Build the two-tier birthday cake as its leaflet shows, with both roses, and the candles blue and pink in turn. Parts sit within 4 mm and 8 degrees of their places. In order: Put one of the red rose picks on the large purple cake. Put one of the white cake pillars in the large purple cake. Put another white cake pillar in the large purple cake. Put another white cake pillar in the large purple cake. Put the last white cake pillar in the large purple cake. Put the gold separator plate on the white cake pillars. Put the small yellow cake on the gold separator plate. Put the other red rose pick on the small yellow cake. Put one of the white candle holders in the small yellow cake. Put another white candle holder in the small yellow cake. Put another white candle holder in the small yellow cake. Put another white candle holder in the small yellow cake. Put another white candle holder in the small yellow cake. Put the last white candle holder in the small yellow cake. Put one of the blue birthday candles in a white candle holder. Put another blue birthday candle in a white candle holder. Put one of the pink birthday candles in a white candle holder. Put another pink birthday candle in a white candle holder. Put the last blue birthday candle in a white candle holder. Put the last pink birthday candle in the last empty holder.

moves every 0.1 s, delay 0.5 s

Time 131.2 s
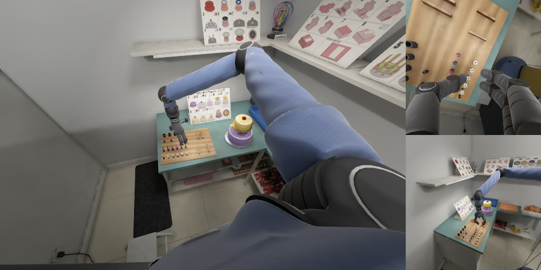C547 R460679407510599494552490415028t500474676i515524678m485524678e546543399

R491527495e484520495
R498519498e492515497
R501510499
hold
hold
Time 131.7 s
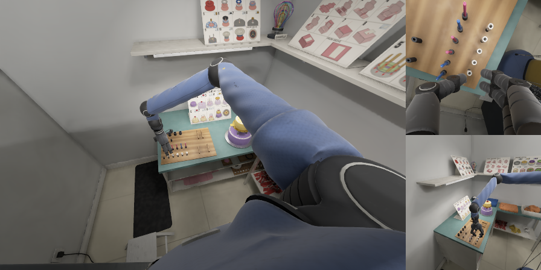C547 R435696398510599494553490416028t500474676i515524678m485524678e521557396

hold
R499505499500499500500t500504500i500497500m500496500
R499511499t500505500i500496500m500495500
R500513498i500496500m500495500
R500509499t500505500i500496500m500495500
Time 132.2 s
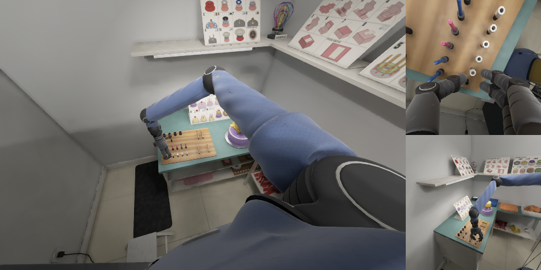C547 R433706397509599495553491416028t500474676i515524678m485524678e516563394

Rt500505500i500496500m500495500
R500500499t500505500i500496500m500495500
Rt500505500i500496500m500495500
Rt500505500i500496500m500495500
Rt500505500i500496500m500495500
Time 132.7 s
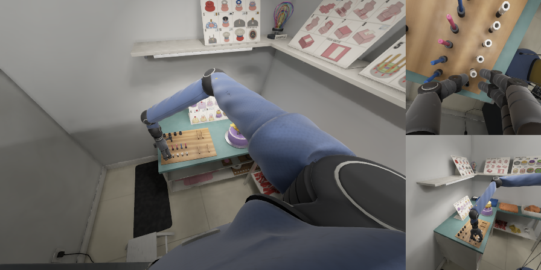C547 R432710397509599495554490416020t500478676i515521678m485520678e516566394

Rt500499500i500501500m500495500
Rm500495500
R500497498t500504499i500497499m500499499
R500489498t500506498i500495499m500499499
R501478499
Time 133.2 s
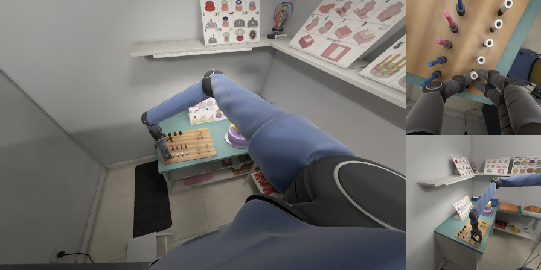C547 R432711398509599495554491416008t500485677i515517678m485513678e515567394

R507465501500499500500i500495498
R516455504
R530451509500498500500e534465509
R543454512500497500500
R553459514499495499500
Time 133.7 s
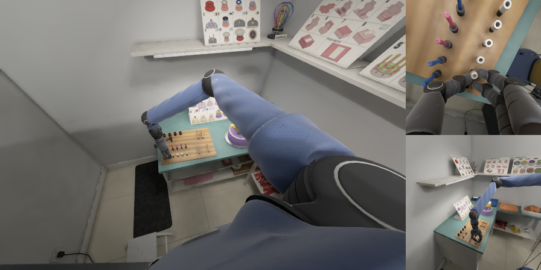C547 R433710397509599495554491416004t500487677i515517678m485508677e516566394

R557463515499493499500
R559468516499491499500
R560470517500489499500e554475499
R561474517499488499500e553475496
R563475517499487499500
